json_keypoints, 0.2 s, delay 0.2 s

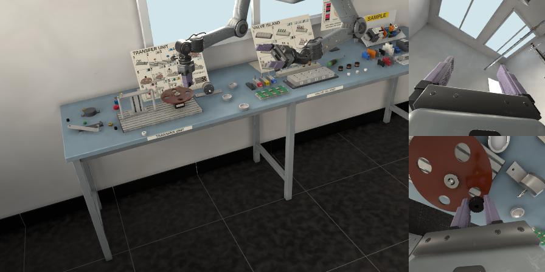R 503 -232 961, 0 1 -100, -91 -42 0, 31. L 422 290 1241, 96 -6 28, 18 90 -40, 94. Base. Camera 1471 1436 1871, -44 -71 -55, -81 57 -9
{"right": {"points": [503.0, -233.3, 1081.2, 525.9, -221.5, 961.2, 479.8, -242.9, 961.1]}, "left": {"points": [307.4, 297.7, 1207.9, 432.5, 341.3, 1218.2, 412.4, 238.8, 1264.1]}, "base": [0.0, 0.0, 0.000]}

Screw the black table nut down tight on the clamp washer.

{"right": {"points": [565.4, -251.4, 1076.2, 574.6, -247.7, 956.2, 556.5, -256.2, 956.2]}, "left": {"points": [307.6, 297.6, 1207.6, 432.7, 341.1, 1218.0, 412.6, 238.7, 1263.8]}, "base": [0.1, 0.0, 0.000]}
